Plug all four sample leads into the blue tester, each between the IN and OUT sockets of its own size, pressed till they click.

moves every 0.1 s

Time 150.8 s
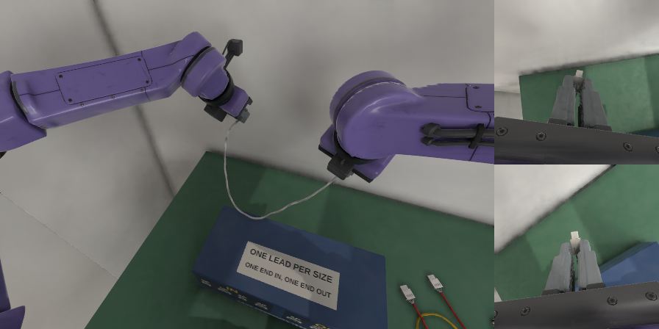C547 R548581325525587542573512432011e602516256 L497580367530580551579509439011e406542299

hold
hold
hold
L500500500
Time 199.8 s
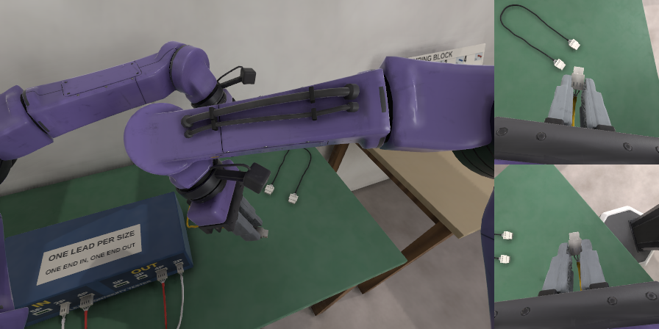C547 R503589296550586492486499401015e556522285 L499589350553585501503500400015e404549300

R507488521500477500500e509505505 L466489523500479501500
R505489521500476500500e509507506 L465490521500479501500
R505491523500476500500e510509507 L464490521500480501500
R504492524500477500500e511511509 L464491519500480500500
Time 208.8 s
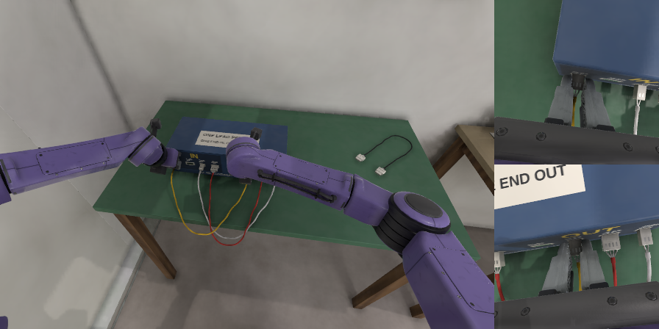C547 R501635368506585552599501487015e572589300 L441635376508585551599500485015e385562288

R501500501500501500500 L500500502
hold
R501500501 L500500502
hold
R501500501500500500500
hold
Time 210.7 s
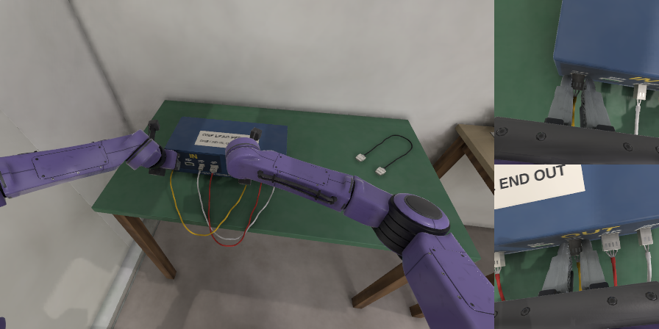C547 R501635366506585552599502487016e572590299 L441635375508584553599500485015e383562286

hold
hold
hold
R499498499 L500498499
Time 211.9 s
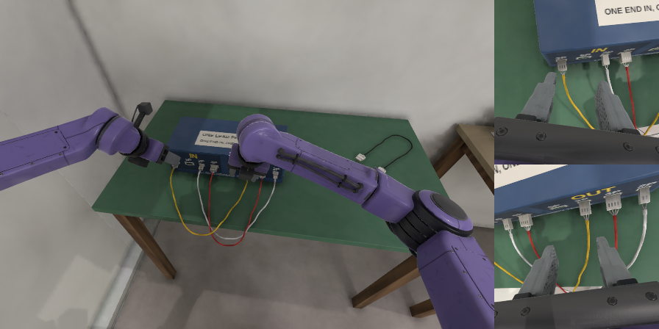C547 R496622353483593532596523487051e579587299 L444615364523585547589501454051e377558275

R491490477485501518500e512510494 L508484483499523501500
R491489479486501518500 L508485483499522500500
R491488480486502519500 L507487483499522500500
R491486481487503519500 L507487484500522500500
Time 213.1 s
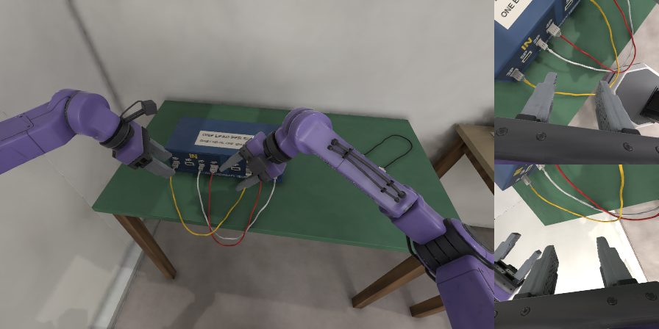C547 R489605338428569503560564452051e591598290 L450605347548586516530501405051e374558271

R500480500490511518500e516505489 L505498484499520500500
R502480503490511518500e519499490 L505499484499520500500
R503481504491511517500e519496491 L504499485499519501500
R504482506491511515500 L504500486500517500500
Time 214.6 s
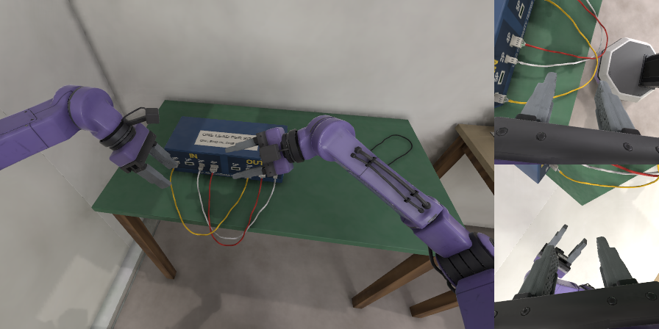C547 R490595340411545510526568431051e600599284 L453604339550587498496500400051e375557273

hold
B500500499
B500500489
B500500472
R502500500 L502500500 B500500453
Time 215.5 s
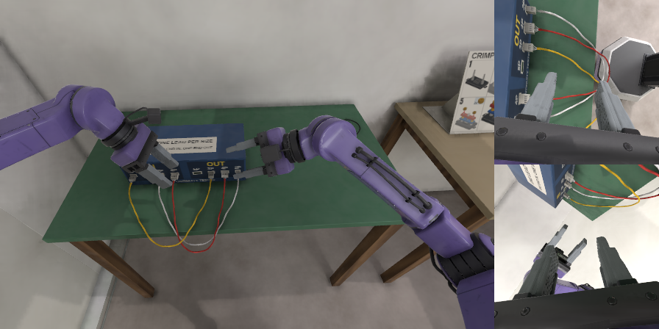C547 R491595340411545510526568431051e598599286 L453604339550587498496500400051e374557271

L498500500 B500500472
R498499500 B502500489
R497500500 L497500499 B509500494
B519500489
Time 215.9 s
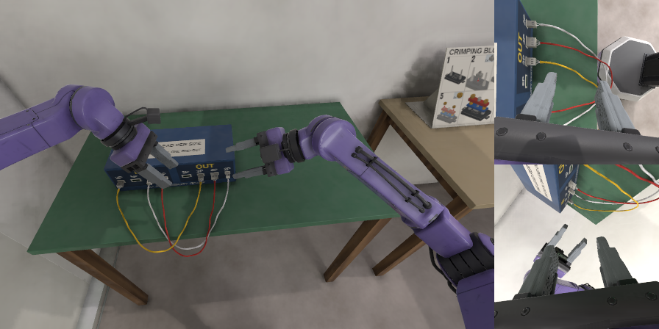C547 R491594341411545511526568432051e600599285 L453604340550587498496500400051e376557273

L500501502500499500500 B530499479
R502502504 B540499471
L503501503500500500500 B549498465
B557498461
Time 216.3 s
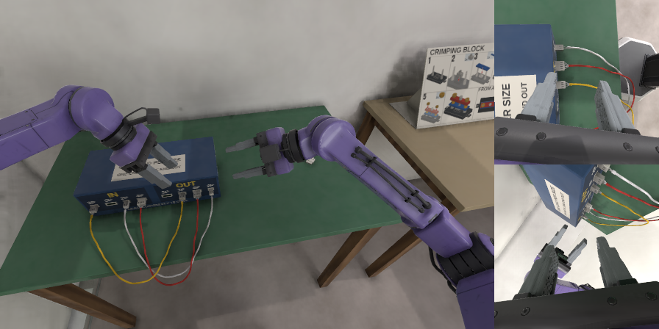C547 R491595341411545510526568431051e599599283 L453604339550587499496500400051e374557268

B563498456
R501500501 B568497453
B572497448
B575496446
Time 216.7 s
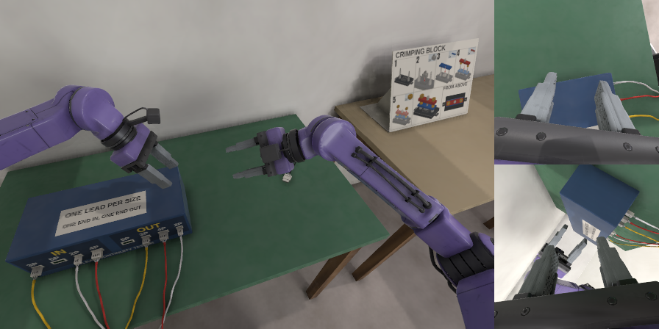C547 R491595341411545510526568431051e599599282 L453604339550587498496500400051e374557267

R502500500 B576496448
B574496448
B572497451
B568497453
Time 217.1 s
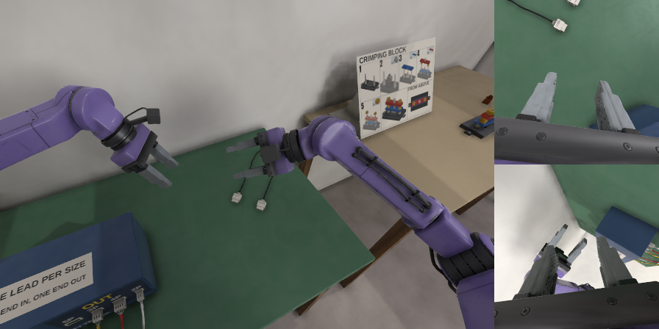C547 R491595340411545510526568431051e599599282 L453605339550587498496500400051e374557267

B562497456
B555498460
B547498468
B538499475
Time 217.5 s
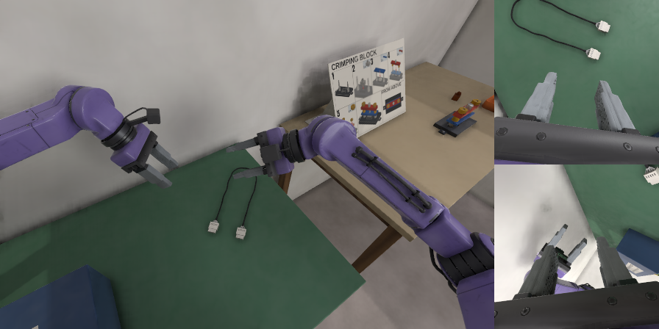C547 R491595340411545510526568431051e599599283 L453605339550587498496500400051e374557269

R499499498 B528499480
R499499498 L499498498 B518499489
R498499498
hold
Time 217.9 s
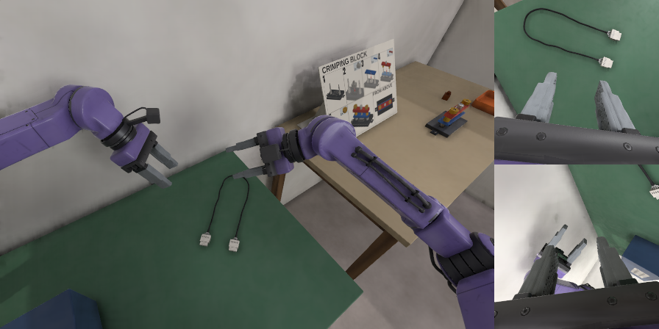C547 R490595340411545510526568431051e600599284 L453604339550587498496500400051e375557272

L499499497
hold
hold
hold
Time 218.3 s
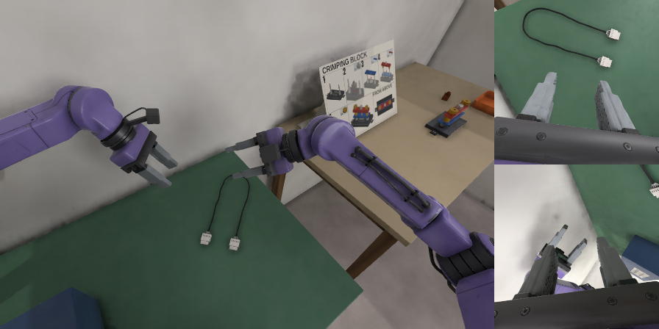C547 R490595340411545510526568431051e600599284 L453604339550587498496500400051e375557272

L500500500
hold
hold
hold
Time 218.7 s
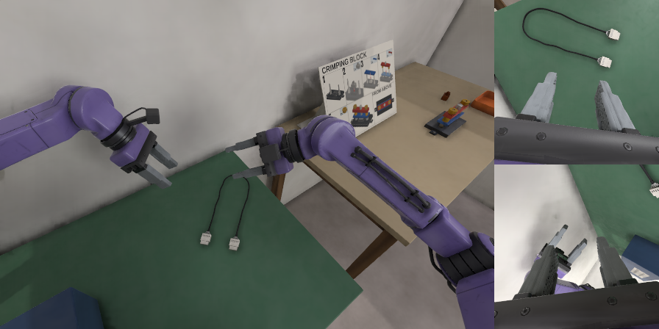C547 R490595341411545510526568431051e600599285 L453604339550587498496500400051e375557273

hold
R498499499499500501500
R493497496498499503500
R486495492496498506500e497499503
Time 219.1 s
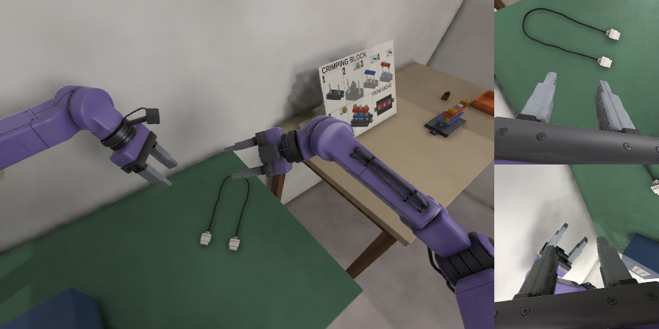C547 R489594340410544509525567431051e599599285 L453604339550587498496500400051e375557273

R478492488494497509500e495497505
R472489484491497511500e494496506
R466486481488497514500e491495508
R462484479485497516500e489495509
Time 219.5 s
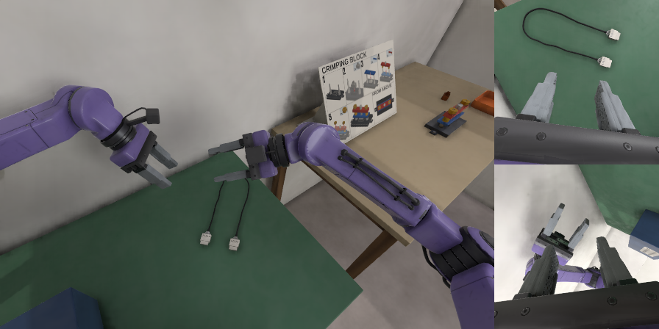C547 R479590334405531502519562424051e597598287 L453604339550587498496500400051e375557273

R459483479482498518500e487495510
R458484480478500518500e485494511
R457487484475502518500e484493512
R457492489472505517500e483492512
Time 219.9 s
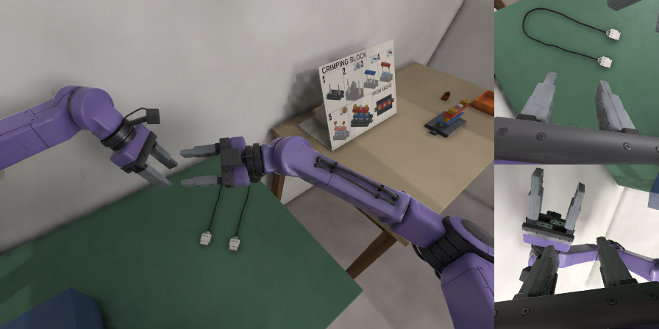C547 R464585328401510496508543410051e592596290 L453604339550587498496500400051e375557273

R458500495469509514500e481490513
R461511502467513510500e481489512
R464526508465517506500e479487513
R469544515465521500500
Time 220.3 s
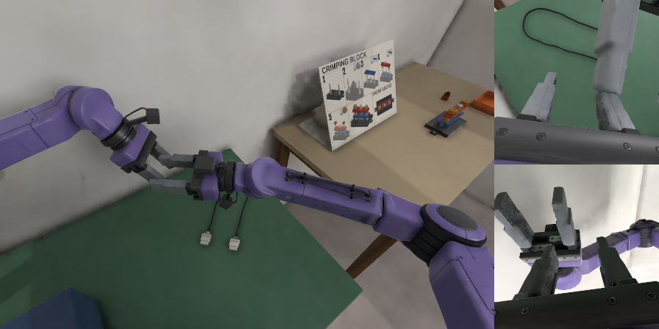C547 R450589328401499510490504401051e586592295 L453604339550587498496500400051e375557273

R477563520464525494500
R489581523465529487500e477483511
R505598522467533480500e477482510
R523603525468536475500e478481509
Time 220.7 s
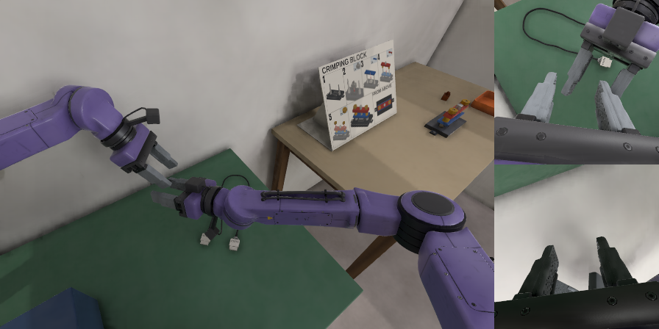C547 R447618336411524539455470416051e578587299 L453605339550587498496500400051e375557273

R532581534466539479500e478483508
R535552541463541486500e480488506
R532531537459541491500e482493504
R529525521456538493500e483495503
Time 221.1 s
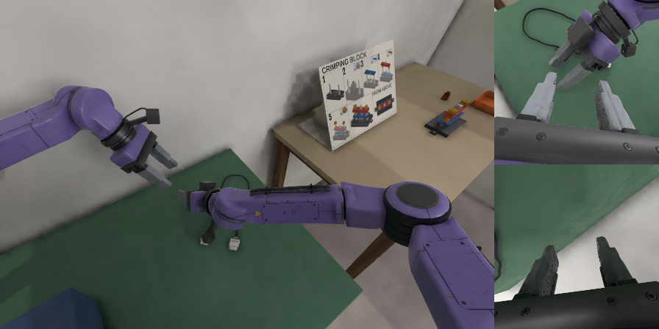C547 R458637349441559555419453465051e571584301 L453604339550587498496500400051e375557273

R524522501454533493500e482494503
R519518484453528494500e482494503
R515514472453524494500e484495502
R517510468454519493500e486494502
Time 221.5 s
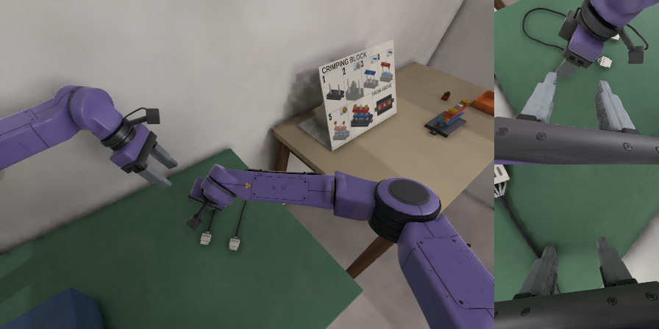C547 R465643344462588530413455521051e566582302 L453604339550587498496500400051e375557273

R527507464459509488500e493488502
R539502462465498484500e498480503
R545496460470489483500e505474502
R543488462473487487500e506472502
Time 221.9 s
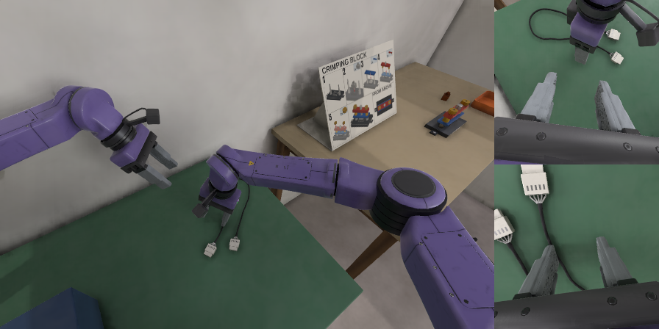C547 R478644331479597491407483533051e565576302 L453604339550587498496500400051e375557273

R537482464474487491500e505474501 Le500501500
R530478469476489494500e504476499
R524477473479491496500e504480499
R518478479483492498500e502483499
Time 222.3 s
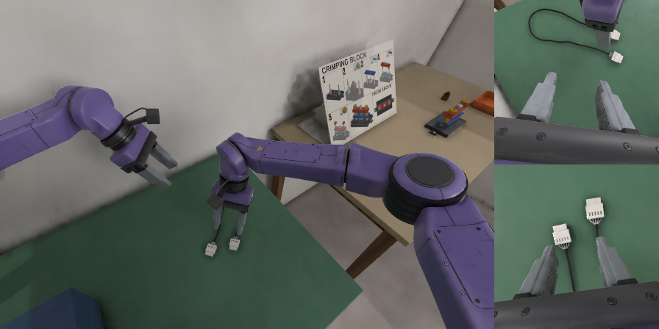C547 R488637320489592462403498523051e567568303 L453605339550587498496500400051e375557273

R513481484486494500500e502488499
R509486489490496500500e501491499
R506491493493498500500e502495499
R503496497497499500500e500498500
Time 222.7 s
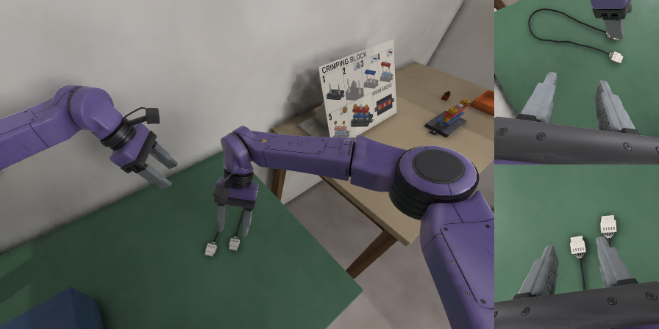C547 R491632316491587451402500519051e567564302 L453604339550587498496500400051e375557273

Re500500500
hold
R500500500
hold
R500502500500500500484 L500500499500501500500
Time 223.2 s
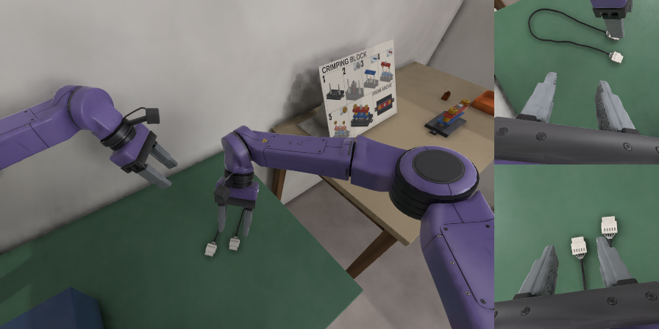C547 R491631316491587451402500519051e567564302 L453604339550587498496500400051e375557273

R501512500 L501501496500507500500
R501524500499500500500 L501502493500515500500
R501534499498500500500 L501504491500520500500
R500536500 L501504491500522500500
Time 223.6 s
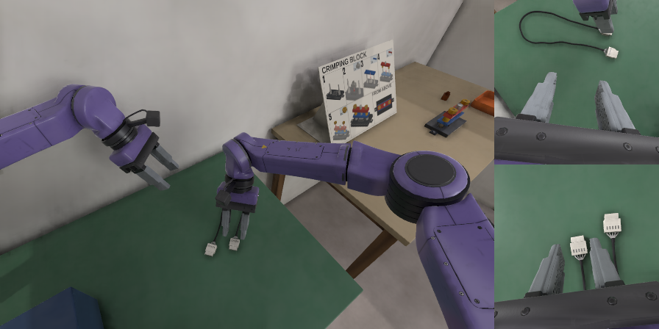C547 R491638316491586450402500519035e566568303 L453605337549587492482501402051e376557274

R500529500 L502505490500522500500
R500519500 L501504490500523500500
L501504490500523500500
R500504499 L500503491500521500500
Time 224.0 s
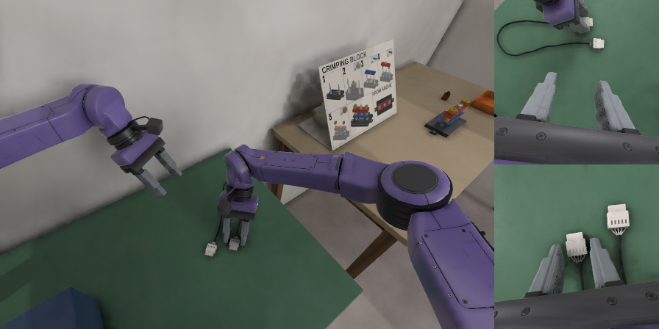C547 R491646316491586449402500519035e565572303 L453607334545587479456501410051e379555278

R500501500 L501502493500514500500
hold
L500500499499502500500
R500501500500500500465
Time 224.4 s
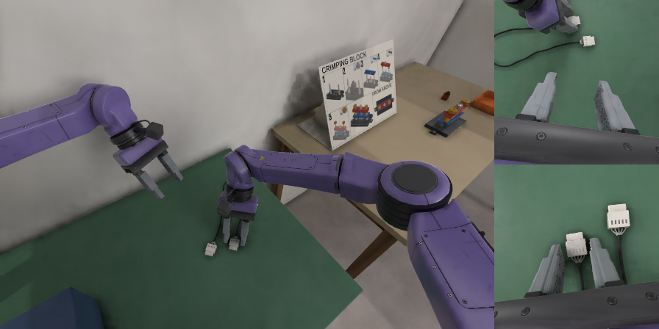C547 R491646316491586449402500519035e565573303 L454607332542587473445501416051e380554280

hold
hold
hold
R501500500 L501501499500501500500
R504498499 L504505497500506500500
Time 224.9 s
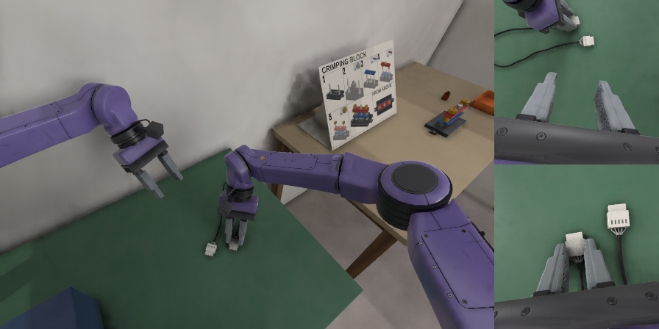C547 R491646316490586449402500519024e565573303 L454607332542586472445500416051e380554280

R508495498 L508510493500512501500
R513493497 L512514489500518501500
R516493497 L514516486500521500500
R518495496 L515516486500523500500
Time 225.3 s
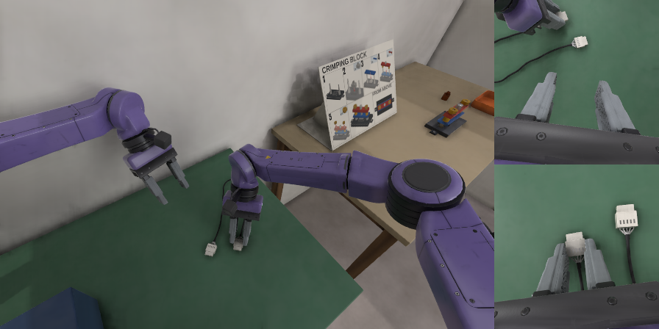C547 R495644315490586450402500519024e569571302 L457611329536587465431500428051e384554284

R520496496 L515516486500523500500
R521497496 L515516486500523500500
R522498496 L515515486500523500500
R521498496 L515515486500523500500
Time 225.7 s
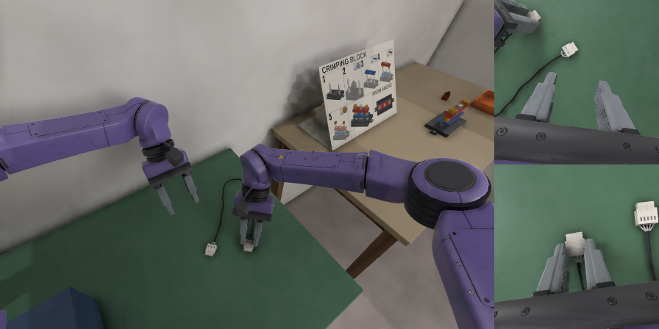C547 R502643314490586450402500519024e576569301 L462617324525587457414500450051e389553290

R521498496 L514515487500523500500
R520498496 L514516487500523500500
R519498496 L514517487500523500500
R516499496 L514518487500523500500
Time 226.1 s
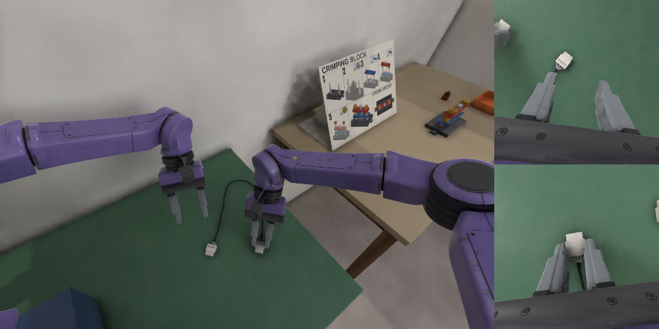C547 R509642312490586450402500519024e583568299 L467622320512587451403500476051e397553296

R514499497 L514519488500523500500
R510499498 L514521488500523500500
R507499499 L514523488500523500500
L514524489500523500500
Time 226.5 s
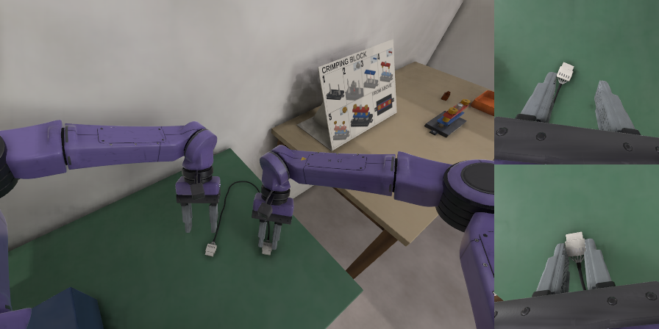C547 R513642311490586449402500519024e586567298 L472630315498586450400500504051e406553302

L513523490500521499500
L510519492500517499500
L507514494500511500500
L503507497501506500500
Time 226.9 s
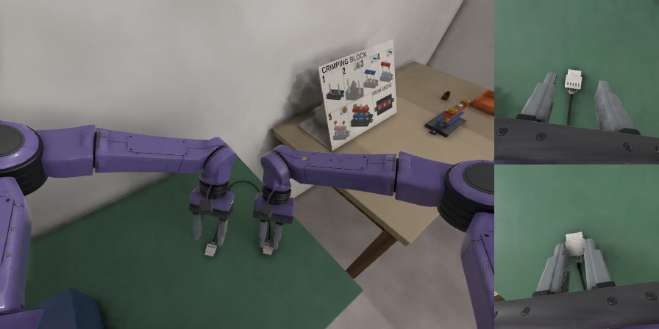C547 R513642311490586449402500519024e586567298 L476637312487586451403500526051e413555306

L501503499
hold
L500500500500500500500
hold
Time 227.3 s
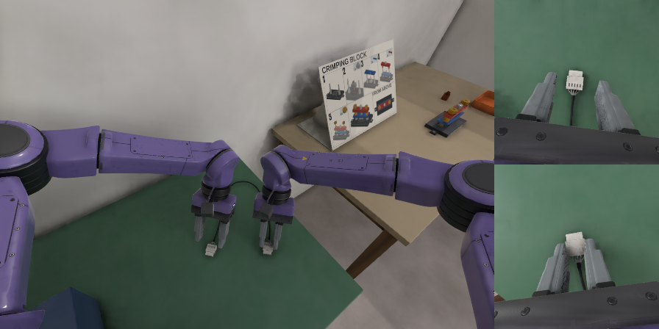C547 R513642311491586449402500519024e587567298 L476638312486587452404500528051e414555306

L500502500499499500484
L500511499499497500500
L500522499498494500500
L500525499
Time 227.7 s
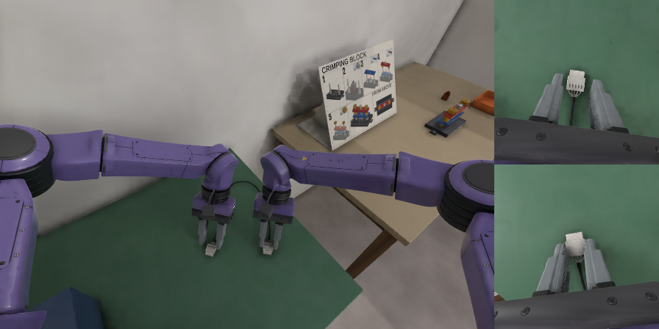C547 R513642311490586449402500519024e586567298 L476642312488586450403500524035e414558307

L500520500
L500510500500499500500
hold
hold
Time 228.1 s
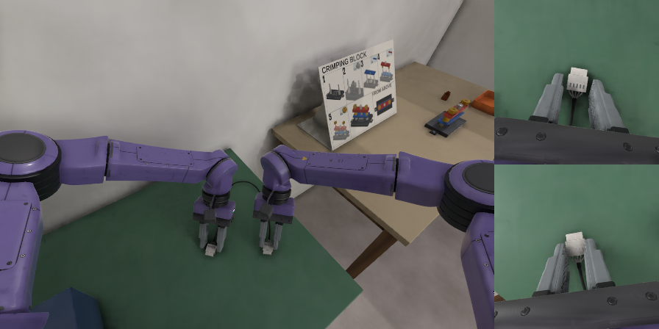C547 R513642311490586449402500519024e586567298 L476646312489586450402500522035e415561308

hold
L500501499500500500465
hold
hold
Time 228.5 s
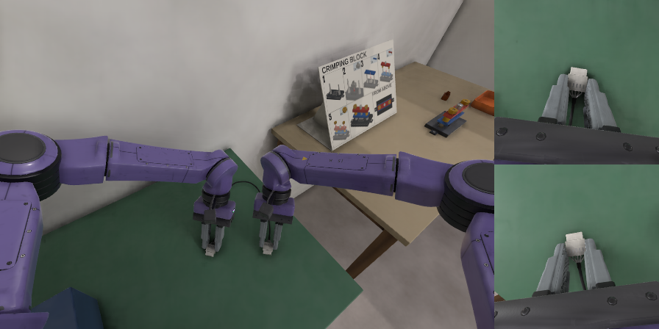C547 R513642311490586449402500519024e586567298 L476646312489586450402500522024e415561307

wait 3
R499483501500506500500 L499483501499495500500
R498467502500512500500 L499465503499489500500
R496450504500518500500 L499447507500483500500
R496446504500521500500 L498442507500479500500
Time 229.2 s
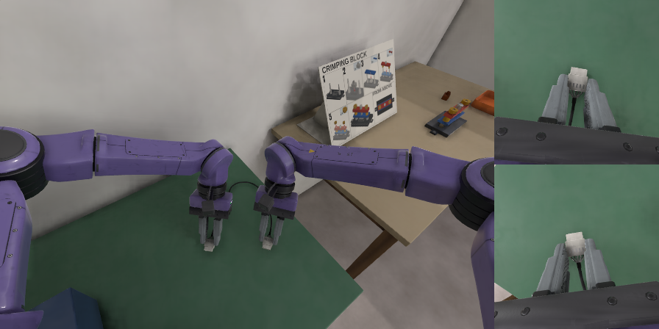C547 R513636312486586451404500527024e590564296 L476639312493586449401500515024e410557305

R495446505500523501500 L498442509500477500500
R496449506499524501500 L498446509499477500500
R495453506499524501500 L498449509499477501500
R496456507499524500500 L498453509499477501500
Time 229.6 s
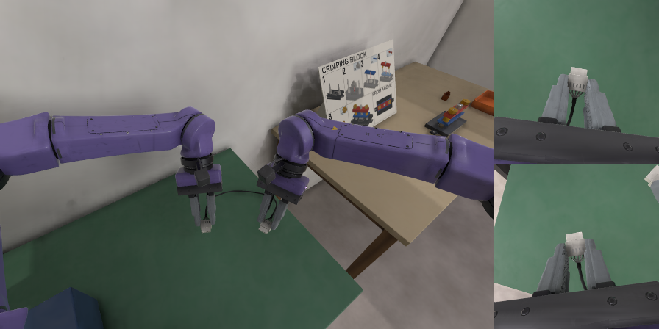C547 R511615314471586457417500556024e597558292 L475617316508586449401500484024e402550299

R495461506500524500500 L498457510500477500500
R496464507500524500500 L498462510500477500500
R496469507500524500500 L498467510500477500500
R496473508500524500500 L498472510500477500500
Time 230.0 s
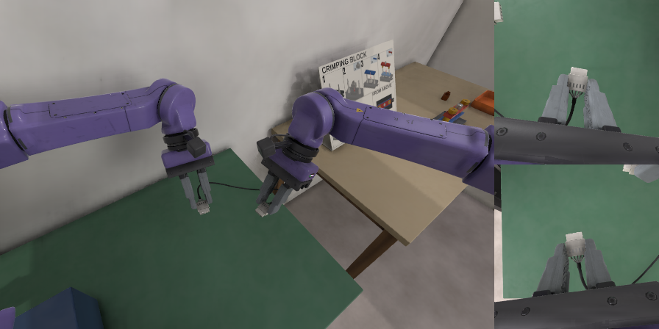C547 R510602317460586467436500577024e602554289 L474603320522586453410500457024e396547294

R497478508500524500500 L497477510500477500500
R496481507500524501500e510491490 L497480510500477500500
R497484507500524501500 L497483510500477500500
R497487507500524501500 L497485511500477500500
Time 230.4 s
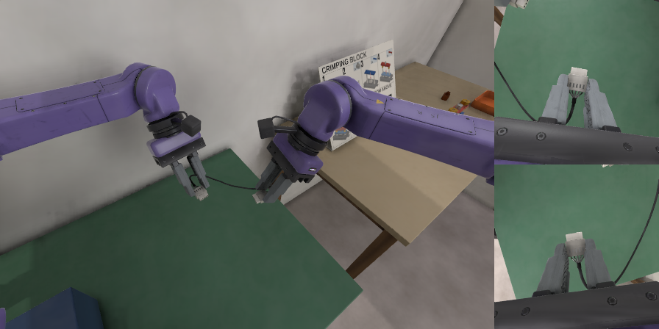C547 R508595319452586480461500592024e605552285 L473596323534586461425500434024e391547290

R498489508500524500500 L497488511500477500500
R497490508500524500500 L497490512500477500500
R497491508500524500500 L497492511500477500500
R498493508500525500500 L496493511500477500500
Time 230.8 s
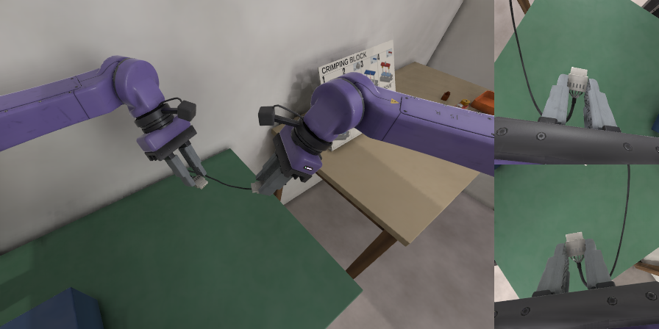C547 R507592322448586495490500599024e608550282 L472592327543586472446499416024e387548286

R498495508500525500500 L496494511500477500500
R499496508500524500500 L496495511500477500500
R499497508500524500500 L496496511500477501500
R499497508500524500500 L495497512501477501500
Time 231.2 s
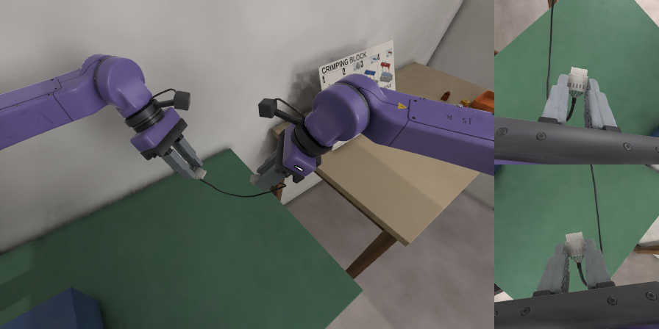C547 R507590325449586510519500598024e609547280 L471590331549586485472499404024e383549282

R499498508500525500500 L495498512501476500500
R499498507500524500500 L495499512501476500500
R499499507500524500500 L495500511500477500500
R500499507501524500500 L495499512500477500500
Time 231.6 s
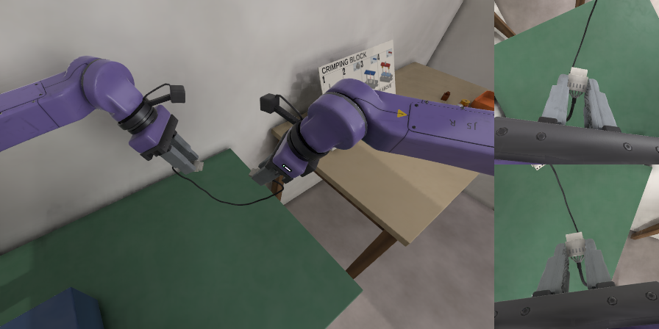C547 R507589328454585524547500588024e608544279 L469590335551586500500500400024e380550278

R500500508500525500500 L495500512500477500500
R500500507500525500500 L494500512500477500500
R500500507500524500500 L494500511500477500500
R501500507500524500500 L493500511500477500500
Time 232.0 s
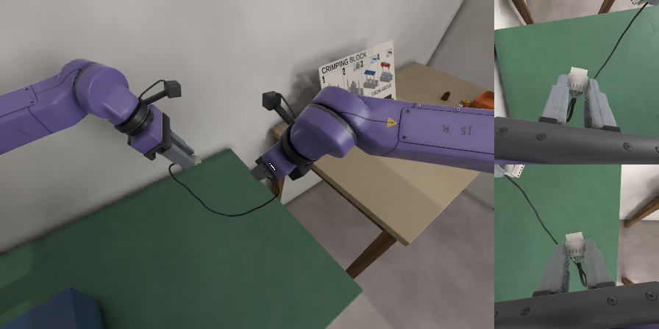C547 R506590330463585536571500571024e605539280 L467590339549586513527499404024e379550276

R501499507501524500500 L494500511500477501500
R501499506500524500500 L494500511500477501500
R501500506500524500500 L493499512500477501500
R501500506500524500500 L493499511501477500500
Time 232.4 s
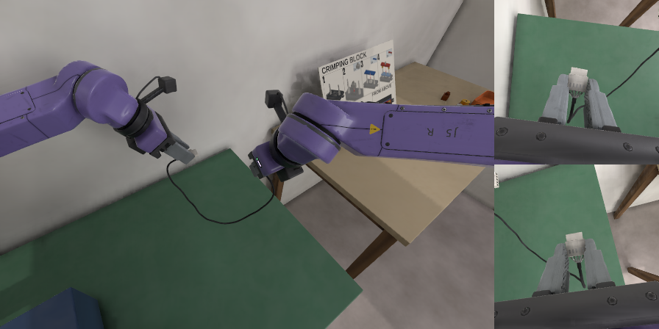C547 R507589332475585545588500548024e600534281 L465590343543586526553499415024e378550274

R501500506500525499500 L493500511501477500500
R501500506500525499500 L493500511501476500500
R501500505500524500500 L492500511500476500500
R501499506501524500500 L492500510500477500500
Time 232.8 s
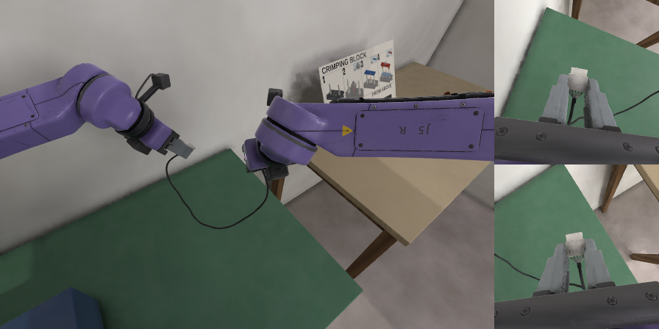C547 R507589335490586551598500520024e592530282 L463590347534586538575500434024e379548274

R502500505500524500500 L492500510500477500500
R502500505500524500500 L493499510500477500500
R502500504500523500500 L493500510500477500500
R501500503500522499500 L493500509500479501500
